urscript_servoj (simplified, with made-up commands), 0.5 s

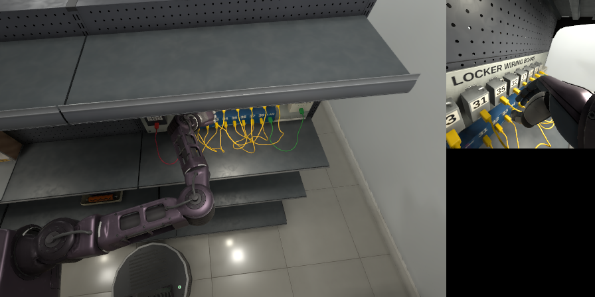R joints 95 96 -98 102 37 -59 113, 452 -579 1306, 58 -4 -82, 14 -98 15, 18, tips 13 26 103, 18 56 105, 4 57 105, -11 57 102, -23 59 92. Torso joints 939. Base. Camera -105 -497 2001, 48 -14 -87, -29 -96 -1
servoj([1.6551, 1.6766, -1.7099, 1.7718, 0.6522, -1.0367, 1.9765])
rq_move(199)
set_thumb([0.013, 0.026, 0.103])
set_index([0.018, 0.056, 0.105])
set_middle([0.004, 0.057, 0.105])
set_ring([-0.011, 0.057, 0.102])
set_little([-0.023, 0.059, 0.092])
set_torso([0.939])
set_base([0.000, 0.000, 0.0000])

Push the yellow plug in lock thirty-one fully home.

servoj([1.6137, 1.5972, -1.7705, 1.8107, 0.5623, -1.1226, 2.4908])
rq_move(183)
set_thumb([0.013, 0.022, 0.104])
set_index([0.018, 0.057, 0.105])
set_middle([0.004, 0.056, 0.105])
set_little([-0.023, 0.058, 0.092])
set_base([0.000, 0.000, 0.0002])
